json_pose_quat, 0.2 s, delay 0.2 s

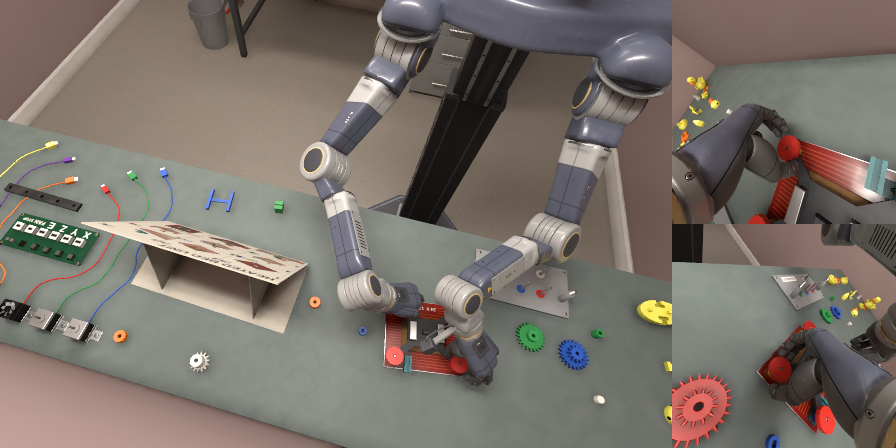R 499 -53 46, 0 0 -100, -48 88 0, 47, tips 15 16 124, 24 77 125, 7 78 125, -10 40 65, -21 39 59. L 589 124 46, 0 0 -100, -52 -85 0, 47, tips 15 -16 124, 23 -77 126, 6 -78 125, -10 -40 66, -21 -40 59. Base. Camera 789 -143 921, -45 -12 -88, -32 95 3
{"right": {"position": [0.499, -0.053, 0.046], "rotation": [0.001, 0.250, -0.968, 0.001], "gripper": 0.047, "thumb": [0.015, 0.016, 0.124], "index": [0.024, 0.077, 0.125], "middle": [0.007, 0.078, 0.125], "ring": [-0.010, 0.040, 0.065], "little": [-0.021, 0.039, 0.059]}, "left": {"position": [0.589, 0.124, 0.046], "rotation": [0.002, 0.963, -0.271, 0.002], "gripper": 0.047, "thumb": [0.015, -0.016, 0.124], "index": [0.023, -0.077, 0.126], "middle": [0.006, -0.078, 0.125], "ring": [-0.010, -0.040, 0.066], "little": [-0.021, -0.040, 0.059]}, "base": [0.000, 0.000, 0.000]}

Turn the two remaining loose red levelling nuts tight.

{"right": {"position": [0.499, -0.052, 0.047], "rotation": [0.000, 0.345, -0.939, -0.001], "gripper": 0.046, "ring": [-0.010, 0.040, 0.066]}, "left": {"position": [0.586, 0.122, 0.047], "rotation": [-0.001, 0.985, -0.173, -0.002], "little": [-0.021, -0.039, 0.059]}}
